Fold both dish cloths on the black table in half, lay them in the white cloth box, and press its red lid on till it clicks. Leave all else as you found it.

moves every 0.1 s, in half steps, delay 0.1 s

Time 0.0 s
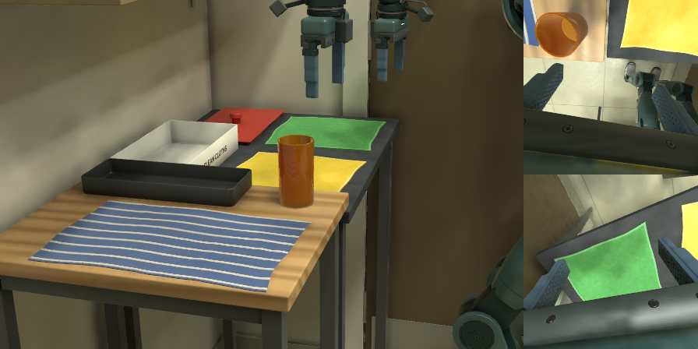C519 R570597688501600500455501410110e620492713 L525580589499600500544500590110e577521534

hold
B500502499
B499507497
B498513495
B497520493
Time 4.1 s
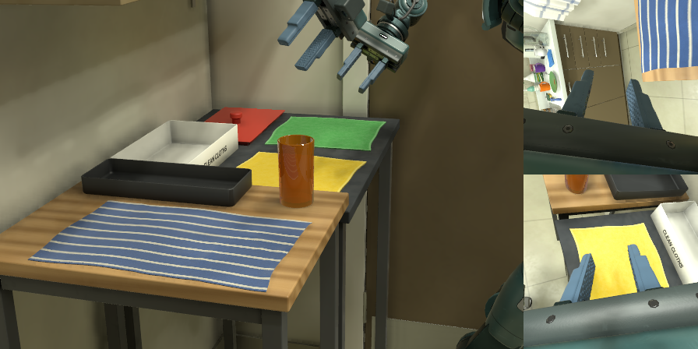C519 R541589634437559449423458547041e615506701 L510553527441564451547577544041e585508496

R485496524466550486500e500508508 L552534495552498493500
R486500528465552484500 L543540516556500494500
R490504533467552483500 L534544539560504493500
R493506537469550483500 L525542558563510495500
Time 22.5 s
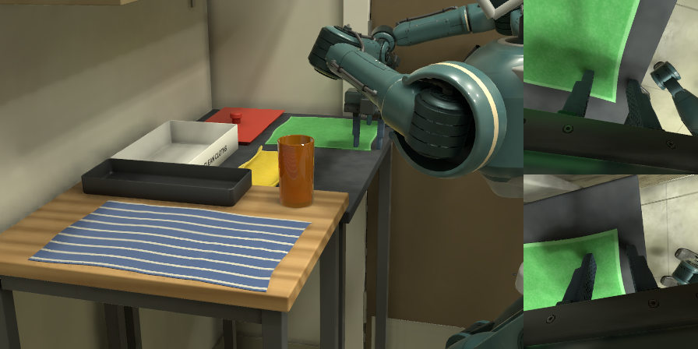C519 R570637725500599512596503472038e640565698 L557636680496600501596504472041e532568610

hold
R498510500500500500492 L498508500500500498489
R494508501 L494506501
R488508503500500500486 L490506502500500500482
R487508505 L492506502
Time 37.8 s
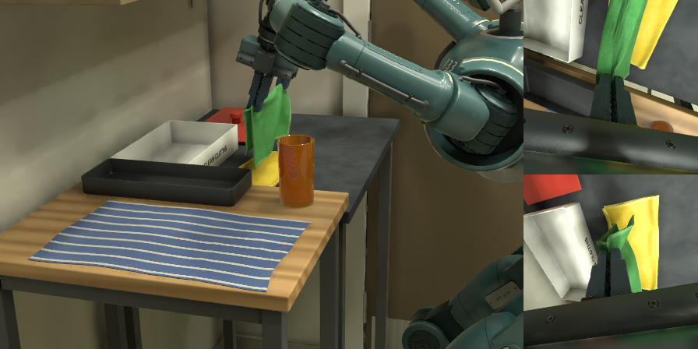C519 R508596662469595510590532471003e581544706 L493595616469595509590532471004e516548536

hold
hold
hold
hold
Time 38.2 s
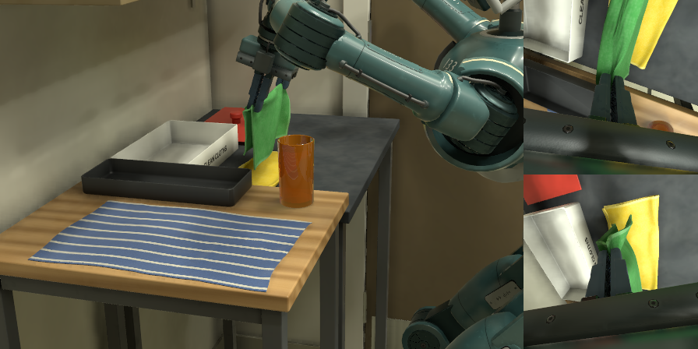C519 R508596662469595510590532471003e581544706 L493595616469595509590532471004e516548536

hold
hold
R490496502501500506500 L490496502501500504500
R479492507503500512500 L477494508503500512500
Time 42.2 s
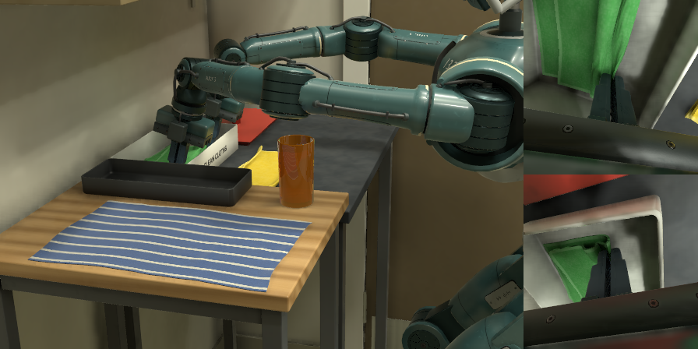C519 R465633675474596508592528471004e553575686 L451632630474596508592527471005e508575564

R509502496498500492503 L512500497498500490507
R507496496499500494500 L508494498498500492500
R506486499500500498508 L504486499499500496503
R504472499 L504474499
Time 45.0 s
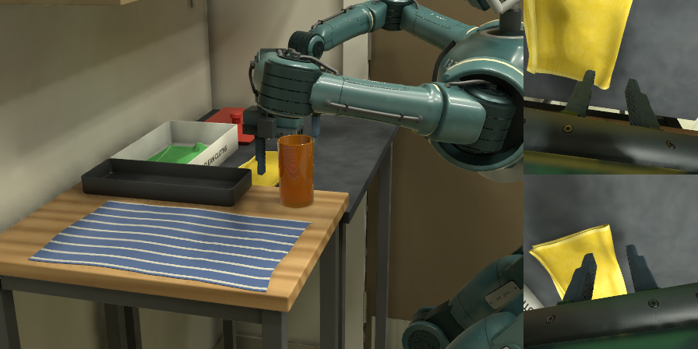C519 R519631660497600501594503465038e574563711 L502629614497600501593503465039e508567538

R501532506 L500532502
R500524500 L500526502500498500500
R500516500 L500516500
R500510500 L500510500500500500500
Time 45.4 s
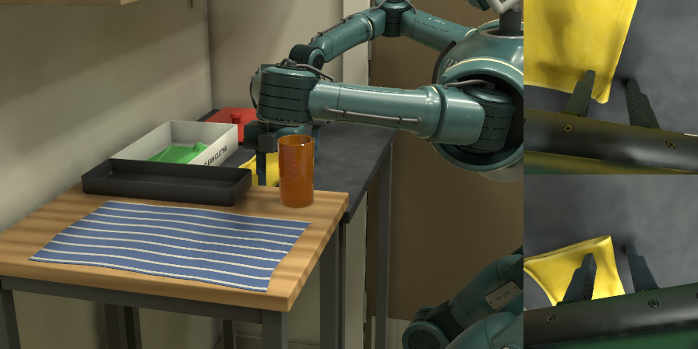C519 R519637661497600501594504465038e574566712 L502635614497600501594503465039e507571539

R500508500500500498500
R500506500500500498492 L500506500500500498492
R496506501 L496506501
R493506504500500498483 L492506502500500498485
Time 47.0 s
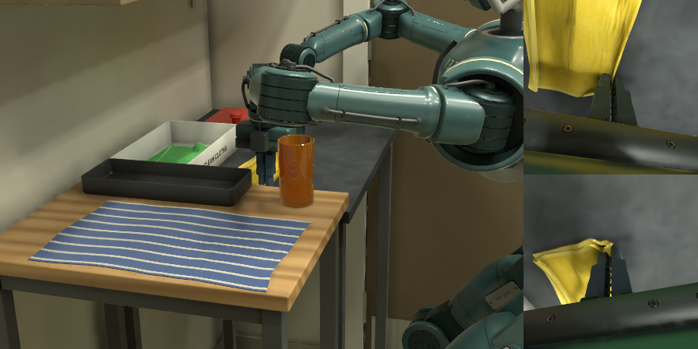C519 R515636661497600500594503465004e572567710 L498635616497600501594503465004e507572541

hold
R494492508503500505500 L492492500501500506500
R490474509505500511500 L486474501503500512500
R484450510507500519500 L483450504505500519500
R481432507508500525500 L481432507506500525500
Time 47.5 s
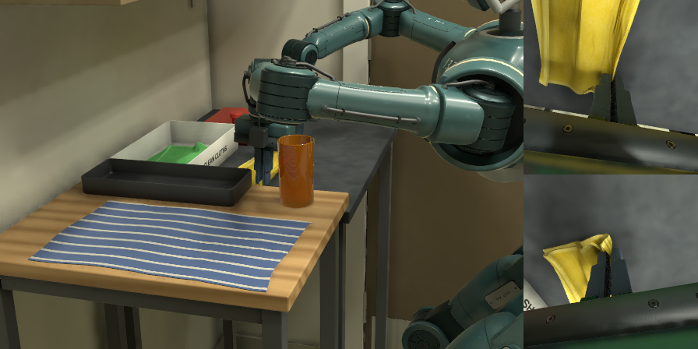C519 R513633663492600503593509465004e573566711 L496632616492600503593509465004e507570540

R479422505509500529500e524458504 L479422507507500529500
R477418506510500531500e523456501 L475420508509500529500
R475418508510500531500e523460501 L474418511510500531500
R471420507510500531500 L471420509510500531500
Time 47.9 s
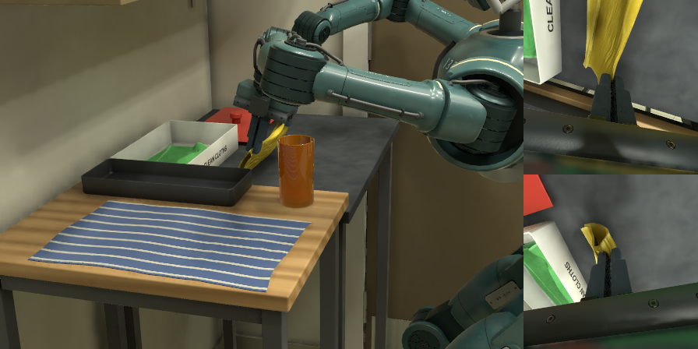C519 R508615664470595509589531467004e578558712 L491614618470595509589531467003e510562538

R461426510511500528500 L466428511510500531500e515464494
R450432512511498528500 L453434511509498529500
R438440515511496528500 L444440514511498526500
R430446517511496526500 L436446516511496526500
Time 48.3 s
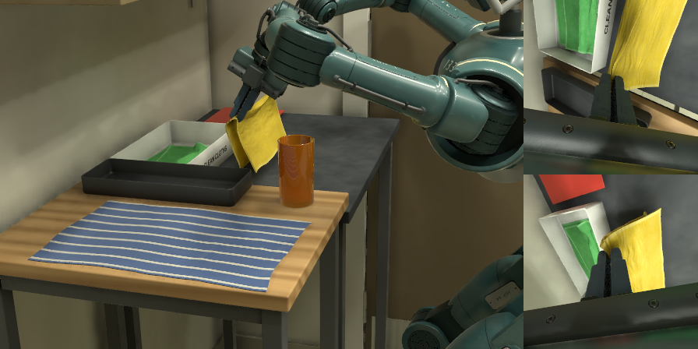C519 R499599666450585516580552471004e580552710 L482598620450585515580552471003e513554537

R426454518510498524500e486490483 L432454517510496524500
R422462519510498522500e483492480 L431462519510498522500
R421476524508498517500e474504480 L427476520506498517500
R419494524505498511500e468514479 L423494521505500513500
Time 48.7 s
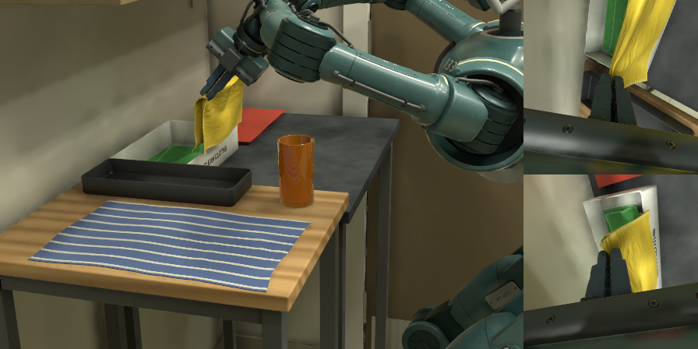C519 R482590671436574521571567477004e577550707 L468589624436574520570567477003e513553538

R418510526502498510500e464522478 L419510524504500509500
R422520525e463526474 L421520524
R422526525501500504500 L422524525501500504500
R424530525 L424530525
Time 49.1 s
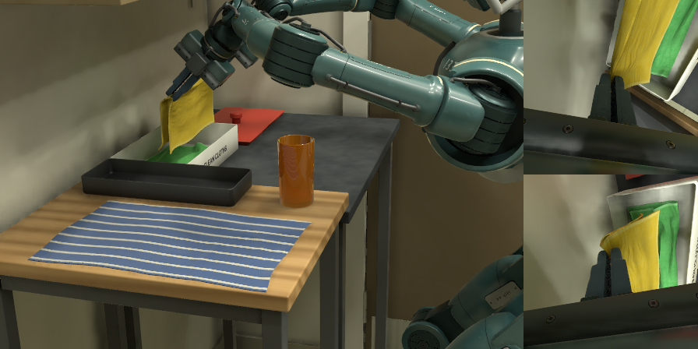C519 R465592676432570522567571479004e569554701 L450591630432571521567571478003e511557545

R423532523501500504500 L423532523503500503500
R426534525 L423532523e495528555
R431534521 L431532521500502502500
R441536519498500499500 L441534521500502500500
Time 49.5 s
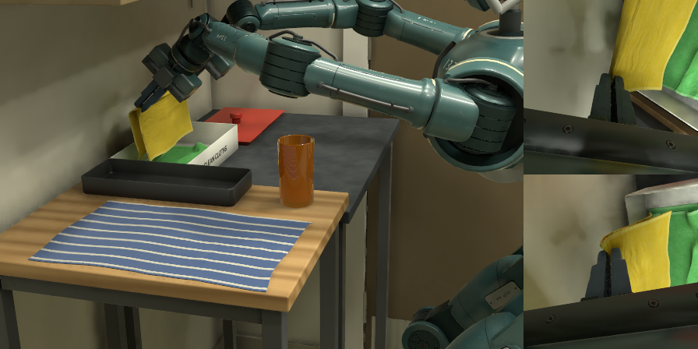C519 R448599682431569522566572480004e559563693 L433598635431569522566572479003e509563556

R469542510496500493500 L471540509498500492500
R502548500494500485500 L502546500496500484500
R531548490494500477500 L531548490492500477500
R546552485493500473500 L546550487491500473500
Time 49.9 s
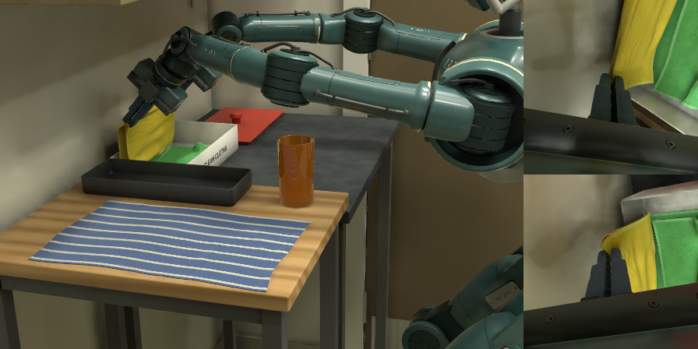C519 R444608683437575520572566477004e553570684 L429607636437575521572566477003e509570565

R551552483491500473500 L551552483491498471500
R550550486491502473500e505506513 L550552484489498474500
R546550487491500473500e501508506 L548550486492500475500
R542550486492500475500e499512502 L542548486492500475500
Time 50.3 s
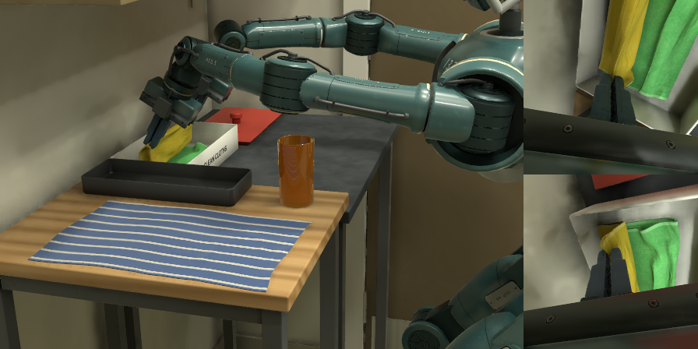C519 R455619679454587515583549473004e554572686 L440618633454587514583548473003e509572563

R538546487492500477500e498512500 L538544487492500477500
R534542489493500479500 L534542489493500479500
R525532494496500484500 L527532491496500484500
R516520496498500490500 L516520496498500490500
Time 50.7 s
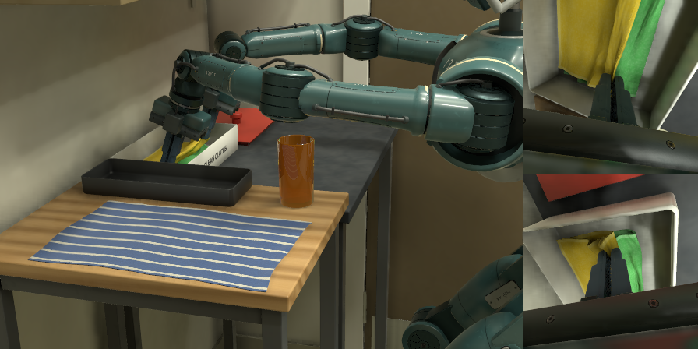C519 R463629677469594510590533472004e554575687 L448628630469594509590533471003e508576563

R507508496499500494500 L508510498499500494500
R502502500
hold
hold
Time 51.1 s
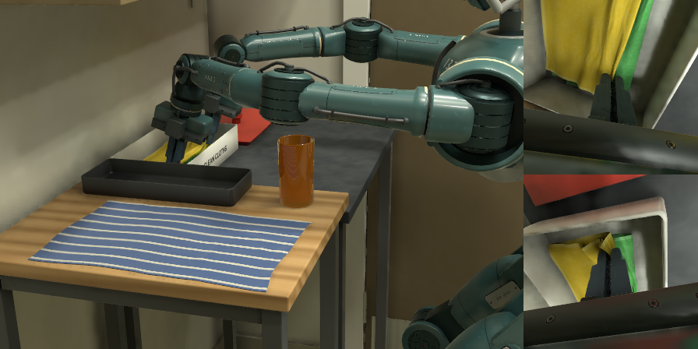C519 R464631676472596509591530471004e553576686 L449630630472596509591529471003e508577563

hold
R505500497499500496500 L506500499499500496500
R511502493497500495505 L512500497499500494505
R512502491496500493500 L514502497498498492500
R512500491498500490509 L511500495498498490506
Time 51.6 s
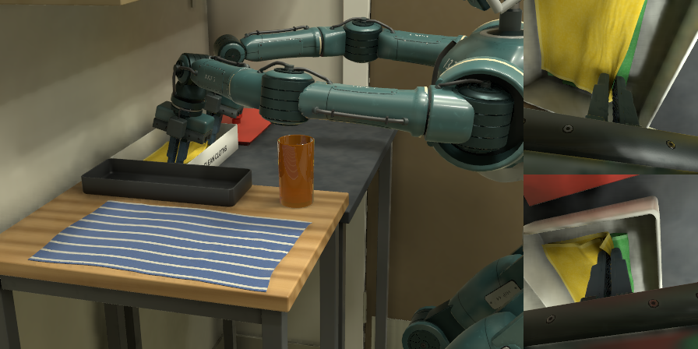C519 R466631676475596508592527471007e553576686 L451630629475596508592527471007e508577563

R509494494 L510494498
R505486497500500498505 L508484498500500498504
R506470499 L507470496e500476498
R508456498500500502508 L507458496500500502508
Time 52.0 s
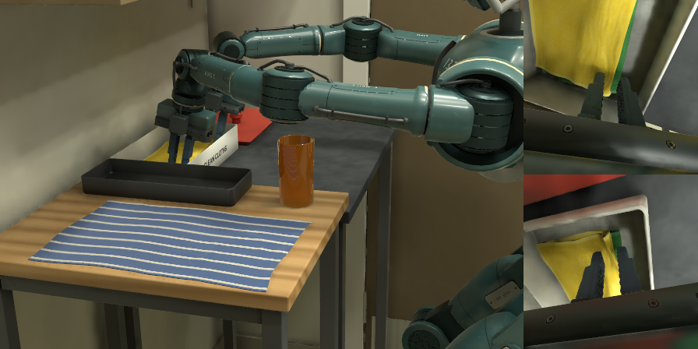C519 R467629674478597507593523471018e553575686 L453627629478597507593523471017e508576563

R510446500501498504500 L509446496501500504500
R509442504503494505505 L515442494501500504503
R509450510508486506500 L523450486501500504500
R508462517513478509503e522474530 L530462480
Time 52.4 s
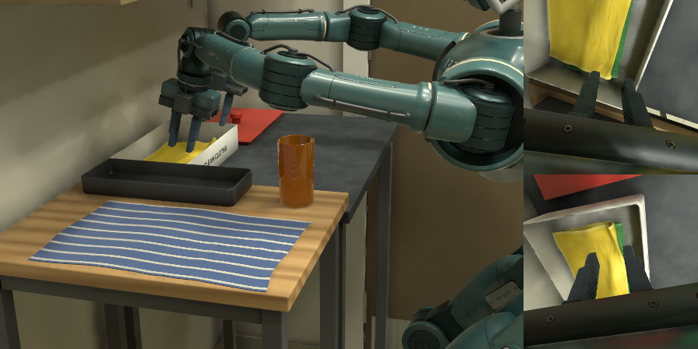C519 R469617675475596508593527474031e555570689 L456616627476597507592525471028e508570560

R506474523515472511500e525476533 L535476477
R507480527517470510500 L539482476
R507482527517468510500 L539484474
R507482527517468510505 L538482472
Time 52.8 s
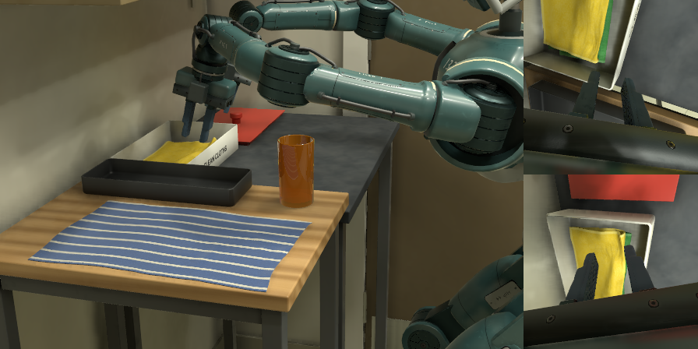C519 R471611680465593513593535498034e561565696 L464610622475596508592527471028e508566551

R507482527517468510500 L540484472e504484460
R507482527516468508500 L541484473500500498505e507482461
R508488531518468506500 L535486477
R510496539517468504504 L532488478500500498505
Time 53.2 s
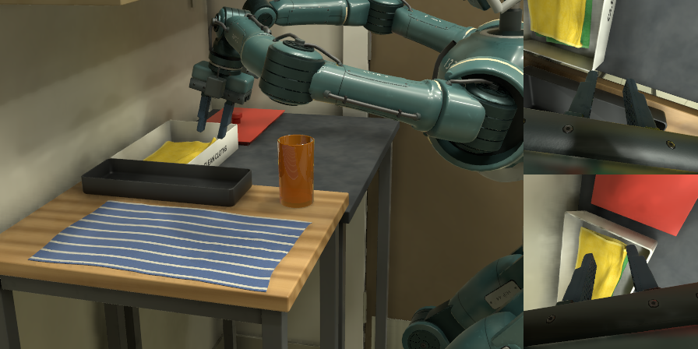C519 R472607686455588515588540526039e567563703 L473607616475596508592526471033e509563541

R511504547519468502500 L526492481
R513510552518468500500 L523496484500500498506
R516516556519468495500 L519498487
R516516558519468495503e529506526 L518498487499500496506
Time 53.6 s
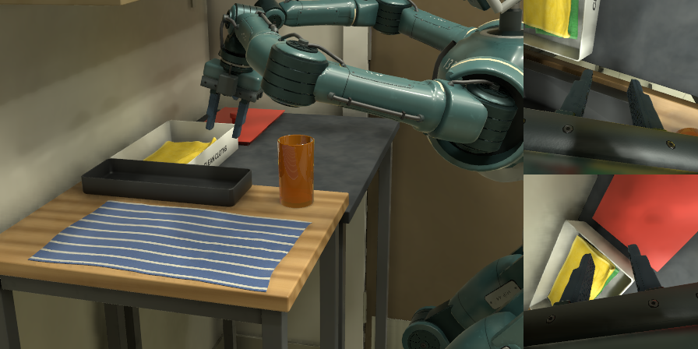C519 R475609696451586515578535552043e573565710 L478605612476597508592525471044e510562536

R514516558520468497500 L520498489
R514514558520468497500 L520498489498500499506
R516516558519468495500 L518498487498500499500
R516516556519468495503 L518498487500500498506
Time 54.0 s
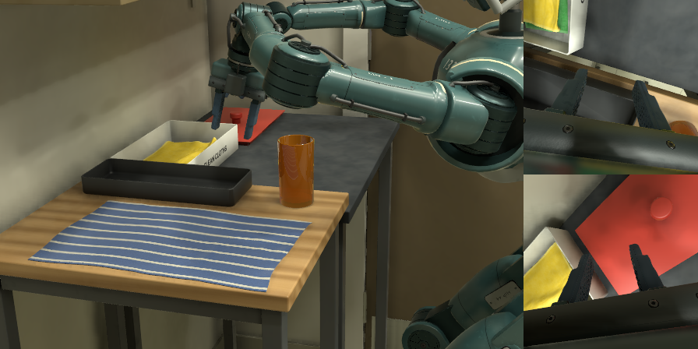C519 R479612709450585516563523574046e579567716 L482605609477597506593524471056e511562533

R514514556519468495500 L519498487500500498500
R514514558520468497500 L519498487499500496506
R516516556520470497500e520506516 L518498487
R514514550517472496500 L516498490
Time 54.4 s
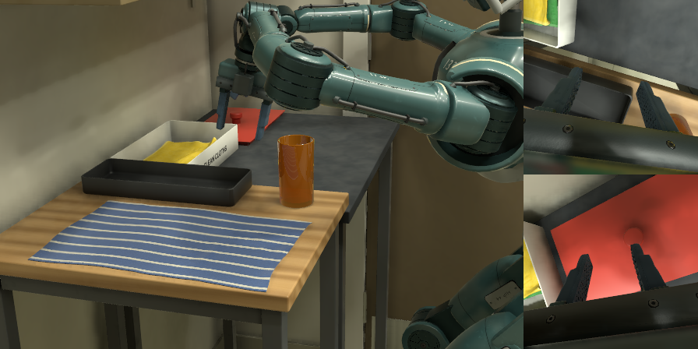C519 R482616722449584516543509590049e584570720 L486604606479598506593522471068e511561530

R509508537514478497500 L512498491
R506508525508486498500 L509498494500500498500
R503504512504494499500
hold
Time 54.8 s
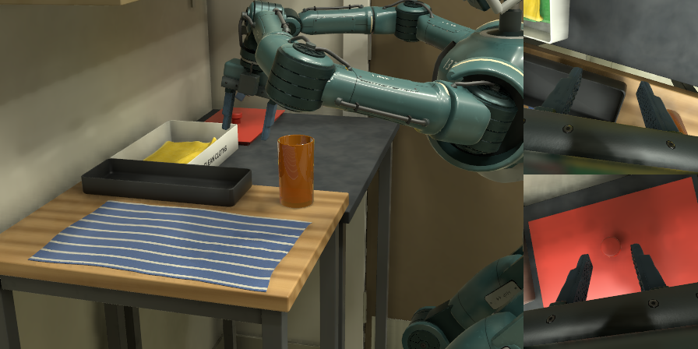C519 R484618729448584516530501595049e588571722 L489604605480598506593521471068e512561528

R500500500
hold
R500500500
R498508499
R493518498
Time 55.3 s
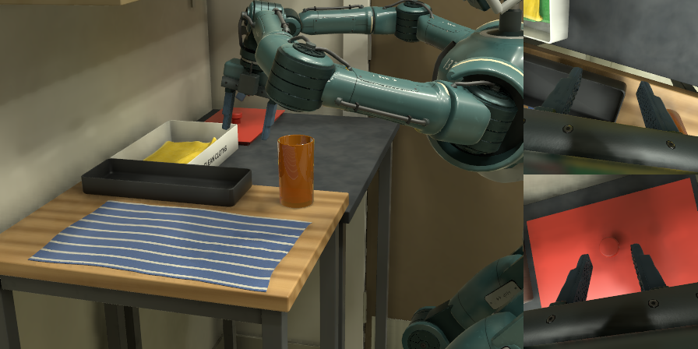C519 R484618729448584516530500595049e588572722 L489604605480598506593521471068e512561528

R489532499
R487540497500498502497
R484542500
R484538502
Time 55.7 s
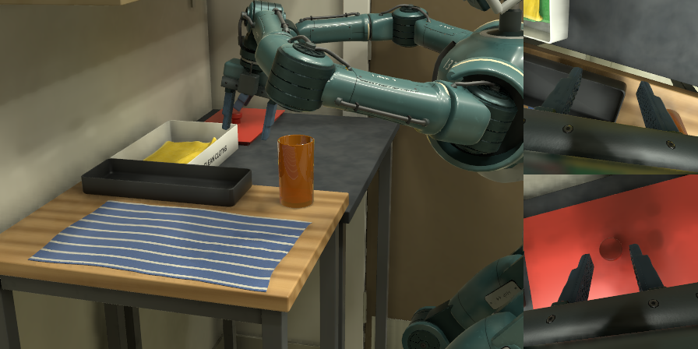C519 R481625729448584516529500596046e586574722 L489604605480598506593521471068e512561528

R484530502
R484524504
R488518503
R492510502500500500497
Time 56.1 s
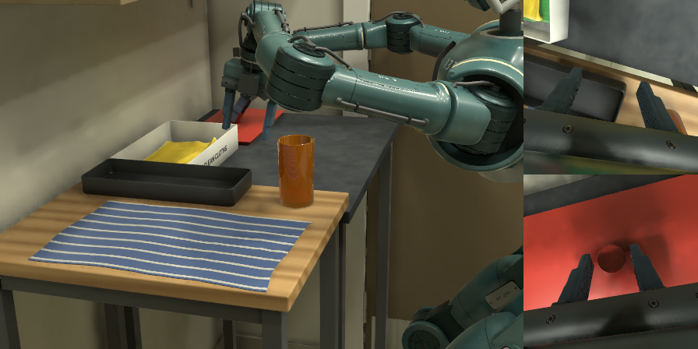C519 R478632729447584515529500596046e582578720 L489604605480598506593521471068e512561528

hold
R500502500
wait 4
R500500500500500500460
R500500500500502498460
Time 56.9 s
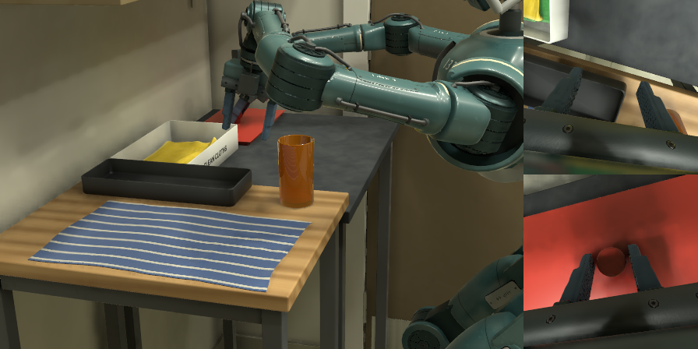C519 R477632730447584516529500596043e581579720 L489604605480598506593521471068e512561528

R500500500500502498460
R500500500500500500467
hold
hold
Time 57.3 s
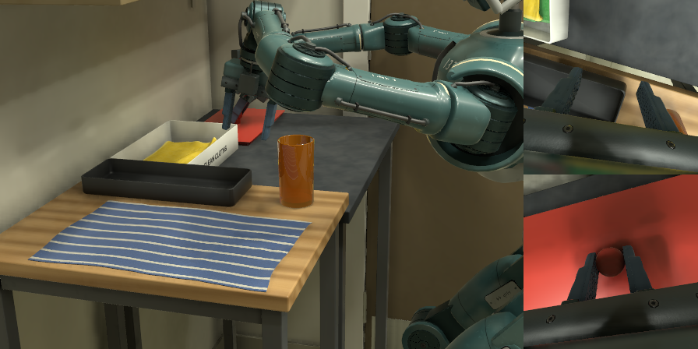C519 R477632730448584516530500596031e581579719 L489604605480598506593521471068e512561528

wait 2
R500490498
R501476498
R501454496e504472499
R501440494
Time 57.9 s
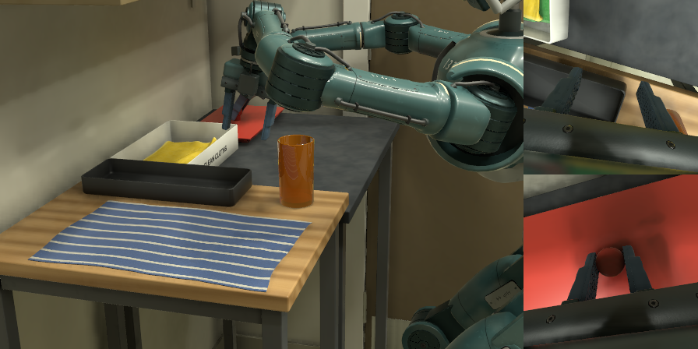C519 R478629729448584516529500596031e581578720 L489604605480598506593521471068e512561528

R499434488
R495442479
R486458458
R477476440
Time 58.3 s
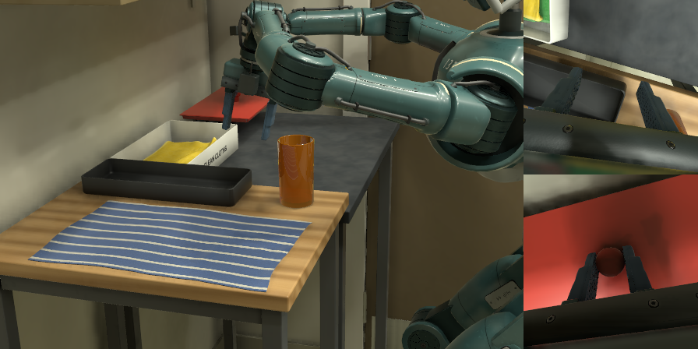C519 R477616726448584516529500596031e581572718 L489604605480598506593521471068e512561528

R469488423
R465494416e460486464
R462498415e457486459
R462496415
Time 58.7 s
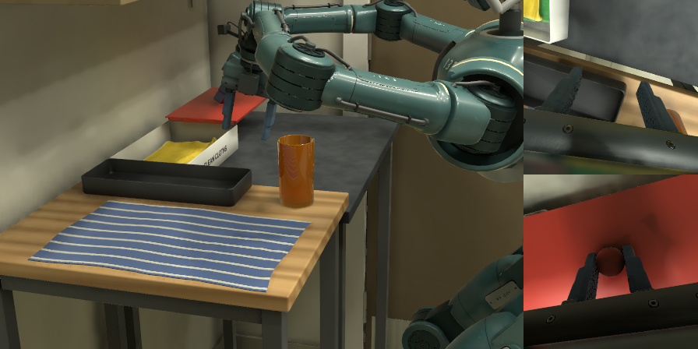C519 R470614709448584516530500596031e574569712 L489604605480598506593521471068e512561528

R465496416
R465498416
R465498418
R469498423
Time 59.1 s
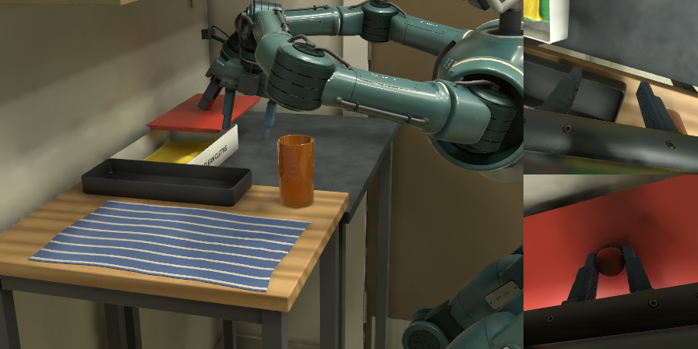C519 R462614690448584516530500596031e564568702 L489604605480598506593521471068e512561528

R478498444e471494456
R485498463
R494496483
R499498496500502500500
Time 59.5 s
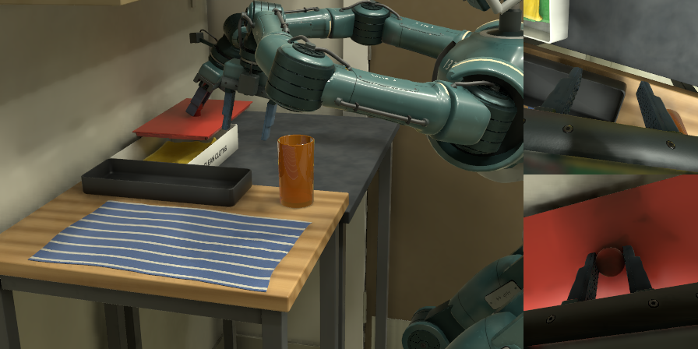C519 R457613679448584516530500596031e558567692 L489604605480598506593521471068e512561528

hold
hold
R497500488
R491502473
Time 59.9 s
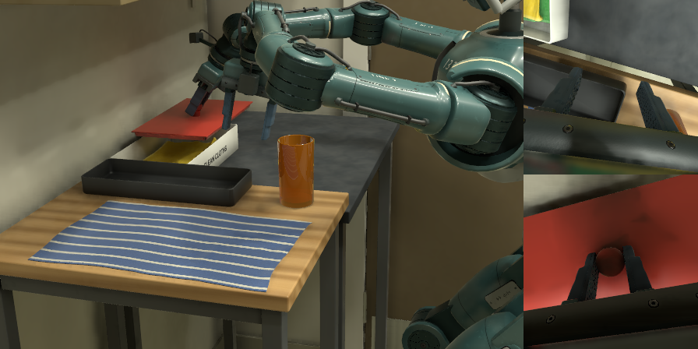C519 R457613679448584517530500595031e557567692 L489604605480598506593521471068e512561528

R484504450502500500500
R478504435504500499500
R474504426504500499500
R475504430504500499500
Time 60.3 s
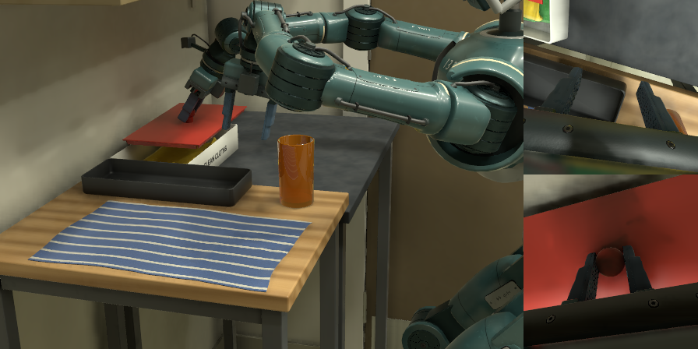C519 R453614667449584518530498595031e553568684 L489604605480598506593521471068e512561528

R483504447
R489504466
R494510485
R496516493
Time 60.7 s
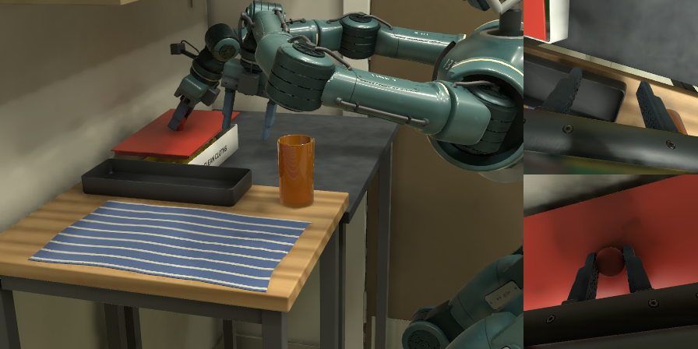C519 R449615657449584519530497595031e549571671 L489604605480598506593521471068e512561528

R496512493
R498506490
R498506492
R500508498496500501500
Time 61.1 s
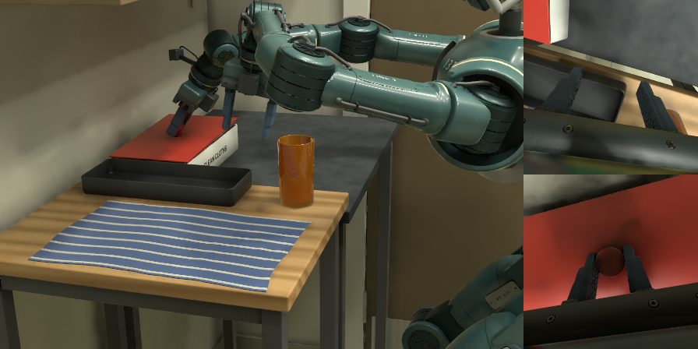C519 R449618655449584519530497595031e548573669 L489604605480598506593521471068e512561528

R500510502
R501510504496500501500
R502508501
hold
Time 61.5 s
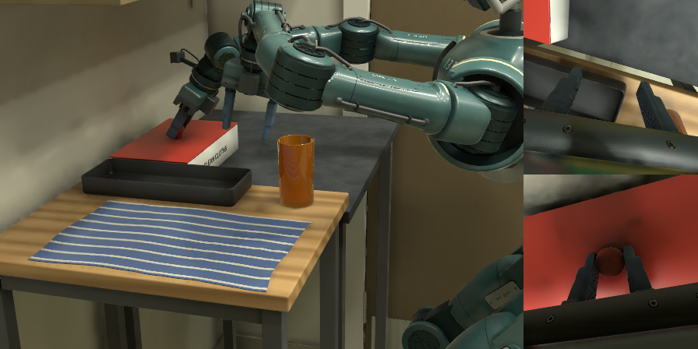C519 R449619655448584516530500595031e548573671 L489604605480598506593521471068e512561528

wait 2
R500512502
R500518502
R500524502
R500530502
